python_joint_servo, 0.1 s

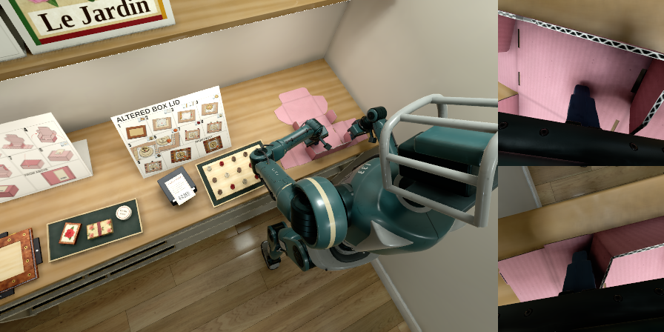R joints 11 17 -3 97 25 -107 -3, 414 -272 22, -1 12 -99, -17 98 12, 0. L joints 51 9 -82 76 59 -58 75, 436 -98 16, 7 -42 -91, -15 89 -42, 0. Torso joints 474. Base. Camera -33 469 1063, 36 -18 -91, -25 -96 9
right.servo_j([0.188, 0.289, -0.049, 1.695, 0.436, -1.864, -0.046])
right.gripper.move(0.000)
left.servo_j([0.898, 0.149, -1.439, 1.329, 1.025, -1.007, 1.309])
left.gripper.move(0.000)
torso.move(0.474)
base.move(0.000, 0.000, 0.000)

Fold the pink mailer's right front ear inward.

right.servo_j([0.231, 0.240, -0.076, 1.652, 0.436, -1.866, -0.020])
left.servo_j([0.892, 0.144, -1.444, 1.314, 1.025, -1.005, 1.305])
